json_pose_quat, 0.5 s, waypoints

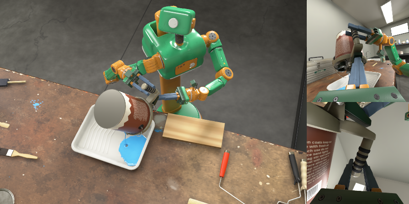R 335 -296 363, 93 31 19, -35 89 30, 28. L 322 -250 244, -16 -93 32, -99 17 -2, 0. Camera 1051 -521 1492, -49 16 -85, 42 90 -7
{"right": {"position": [0.335, -0.296, 0.363], "rotation": [0.734, -0.002, 0.636, 0.239], "gripper": 0.028}, "left": {"position": [0.322, -0.250, 0.244], "rotation": [0.616, 0.372, -0.452, 0.528], "gripper": 0.000}}

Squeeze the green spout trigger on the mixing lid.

{"right": {"position": [0.335, -0.291, 0.363], "rotation": [0.733, -0.012, 0.638, 0.236], "gripper": 0.000}, "left": {"position": [0.321, -0.252, 0.246], "rotation": [0.615, 0.372, -0.452, 0.528]}}
